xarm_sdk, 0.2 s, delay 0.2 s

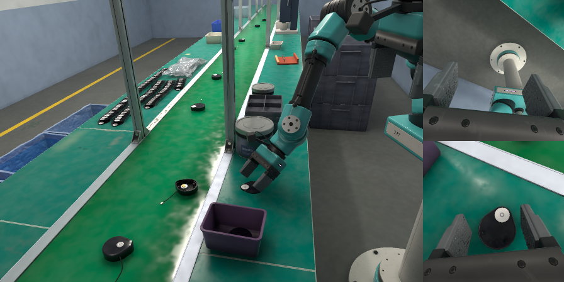R 749 13 36, 72 21 -66, 29 -96 0, 72. L 588 331 429, 0 0 -100, 0 -100 0, 94. Camera 942 773 591, -9 -88 -47, -99 13 -5
right.set_servo_cartesian([749.3, 12.7, 36.0, 180.0, -48.5, 16.6])
right.set_gripper_position(652)
left.set_servo_cartesian([588.1, 331.0, 428.7, 179.9, 0.0, 0.0])
left.set_gripper_position(850)

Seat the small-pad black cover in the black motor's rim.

right.set_servo_cartesian([749.8, 13.0, 20.9, 179.9, -48.6, 16.6])
